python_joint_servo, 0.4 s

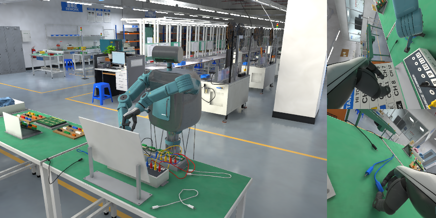R joints 66 -2 -105 52 41 -83 127, 517 -75 0, -1 0 -100, 58 -81 0, 10, tips 18 29 107, 18 65 108, 6 44 74. L joints 115 37 -125 120 37 -58 50, 518 164 264, 41 41 -82, -71 71 0, 14, tips 15 -26 124, 15 -67 125, 6 -44 75. Torso joints 380. Base. Camera 1312 1418 832, -62 -73 -28, -76 65 1
right.servo_j([1.146, -0.041, -1.832, 0.906, 0.719, -1.446, 2.208])
right.gripper.move(0.010)
right.move_thumb(0.018, 0.029, 0.107)
right.move_index(0.018, 0.065, 0.108)
right.move_middle(0.006, 0.044, 0.074)
left.servo_j([2.007, 0.652, -2.174, 2.102, 0.651, -1.013, 0.870])
left.gripper.move(0.014)
left.move_thumb(0.015, -0.026, 0.124)
left.move_index(0.015, -0.067, 0.125)
left.move_middle(0.006, -0.044, 0.075)
torso.move(0.380)
base.move(0.000, 0.000, 0.000)

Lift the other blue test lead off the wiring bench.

right.servo_j([1.130, -0.043, -1.817, 0.895, 0.695, -1.442, 2.204])
left.gripper.move(0.015)
left.move_thumb(0.015, -0.026, 0.125)
left.move_index(0.015, -0.068, 0.125)
left.move_middle(0.006, -0.044, 0.074)
